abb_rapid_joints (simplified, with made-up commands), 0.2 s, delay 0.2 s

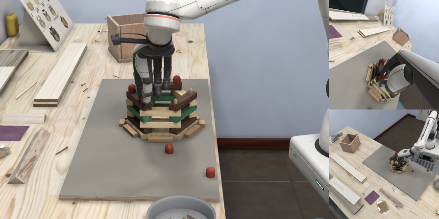R joints 0 14 95 -65 88 76, 611 -133 143, 1 0 -100, 1 -100 0, 14, tips 22 49 176, 30 86 178, 6 83 177, -18 80 173, -39 83 155. Torso joints 326. Base. Camera 829 1246 736, -18 -89 -42, -98 20 -1
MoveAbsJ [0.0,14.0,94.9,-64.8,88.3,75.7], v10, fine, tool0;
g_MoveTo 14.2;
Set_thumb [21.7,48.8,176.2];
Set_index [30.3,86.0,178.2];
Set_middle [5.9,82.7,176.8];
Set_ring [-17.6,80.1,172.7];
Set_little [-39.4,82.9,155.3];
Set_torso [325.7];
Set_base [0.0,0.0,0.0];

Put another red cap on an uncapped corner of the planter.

g_MoveTo 18.0;
Set_thumb [21.5,46.5,176.2];
Set_index [30.3,88.2,178.2];
Set_middle [5.9,85.2,176.8];
Set_ring [-17.6,82.7,172.7];
Set_little [-39.4,85.5,155.3];
Set_base [0.0,-0.1,0.0];
